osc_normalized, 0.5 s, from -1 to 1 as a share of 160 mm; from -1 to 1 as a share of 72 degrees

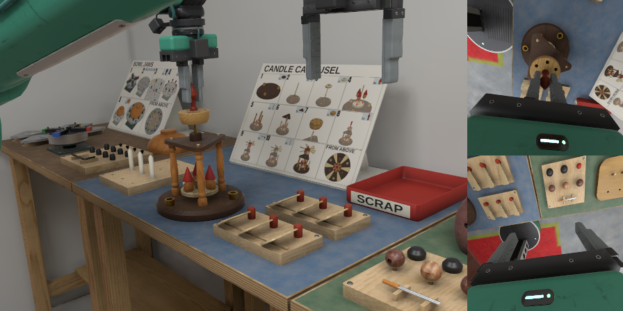R 498 -456 303, 0 0 -100, 0 -100 0, 110. L 547 -18 238, -1 1 -100, 100 2 -1, 18. Base. Camera -12 -865 362, 59 77 -24, 78 -62 -6

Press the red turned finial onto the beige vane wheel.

[-0.002, 0.001, 0.001, 0.000, 0.000, 0.000, -1.00, -0.002, -0.003, -0.045, 0.000, 0.000, 0.000, 1.00, 0.000, 0.000, 0.000]
